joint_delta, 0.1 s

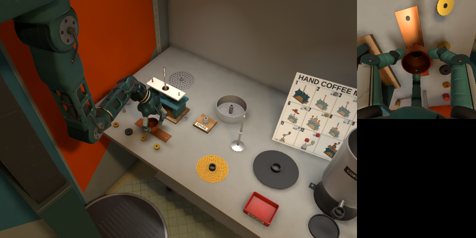R joints -21 -7 93 -36 -67 -113, 371 49 797, 0 0 -100, -80 61 0, 52, tips 0 -35 152, 30 17 152, -29 17 152. Torso joints 790. Base. Camera -157 -611 1774, 48 45 -75, 67 -74 -2

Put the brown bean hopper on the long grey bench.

R500500500499501501485t500512497i485490495m514491495 B500500500
